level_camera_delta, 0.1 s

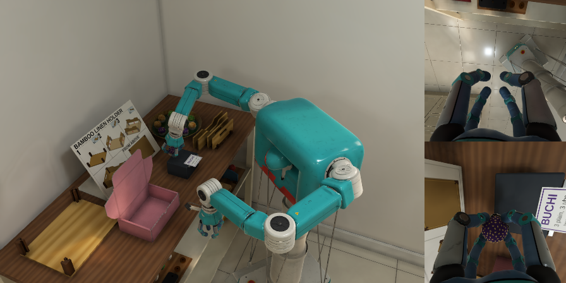R -205 1139 1451, -20 95 25, 32 31 -89, 30, tips 0 -22 122, 21 0 122, 0 22 122, -21 0 122. L -24 1163 985, 0 100 0, -43 0 90, 26, tips 0 20 123, 19 0 123, 0 -19 123, -19 0 123. Base. Camera 1261, -1 60 80, 100 2 0

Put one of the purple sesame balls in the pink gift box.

R494497446500500501485t500503499i496500498m500495498r504500499 L500500500500500500501t500500501i501500500m500499500r499500500 B500500500
